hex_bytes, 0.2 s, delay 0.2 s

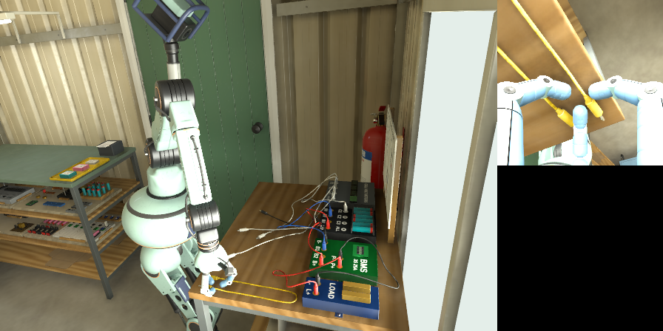R -164 706 766, -1 100 1, -98 0 -17, 24, tips 0 -20 133, 17 10 133, -18 10 132. Base. Camera 711, -4 39 92, 100 9 0

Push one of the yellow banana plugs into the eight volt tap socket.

8057FD809800800800D46800800800800800800800800800800800800
